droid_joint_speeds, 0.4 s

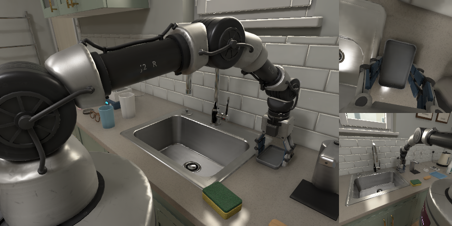R joints 54 75 49 2 50 -12, 424 -539 881, 8 -7 -99, -69 -72 0, 80. Torso joints 148. Camera -234 -220 1330, 92 7 -39, 5 -100 -4

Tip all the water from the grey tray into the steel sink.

[-0.01, -0.10, 0.09, 0.00, 0.01, 0.01, 0.42, 0.000]
